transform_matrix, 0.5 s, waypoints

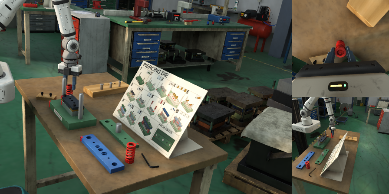R 447 60 64, 0 1 -100, 78 -63 0, 34. Base. Camera 40 -1427 652, 47 80 -37, 88 -46 11
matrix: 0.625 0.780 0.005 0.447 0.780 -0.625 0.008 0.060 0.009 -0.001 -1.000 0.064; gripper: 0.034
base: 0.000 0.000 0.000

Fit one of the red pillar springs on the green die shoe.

matrix: 0.625 0.780 0.005 0.447 0.780 -0.625 0.008 0.060 0.009 -0.002 -1.000 0.104; gripper: 0.001
